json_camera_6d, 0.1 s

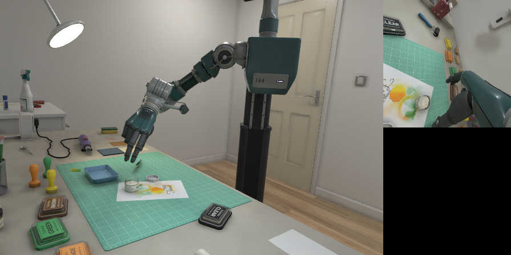R -172 77 795, -37 91 19, -7 18 -98, 96, tips 15 -9 124, 24 99 125, 6 103 125, -10 41 66, -21 39 59. Camera 361, 5 -98 -18
{"arm": {"position": [-0.172, 0.077, 0.795], "rotation": [0.927, 0.375, 0.006, -0.067, 0.183, -0.981], "gripper": 0.096, "thumb": [0.015, -0.009, 0.124], "index": [0.024, 0.099, 0.125], "middle": [0.006, 0.103, 0.125], "ring": [-0.010, 0.041, 0.066], "little": [-0.021, 0.039, 0.059]}}

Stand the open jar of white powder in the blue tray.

{"arm": {"position": [-0.179, 0.113, 0.804], "rotation": [0.927, 0.375, 0.010, -0.063, 0.182, -0.981], "gripper": 0.075, "thumb": [0.015, 0.002, 0.125], "index": [0.024, 0.087, 0.125], "middle": [0.006, 0.091, 0.125], "ring": [-0.010, 0.041, 0.066], "little": [-0.021, 0.039, 0.059]}}
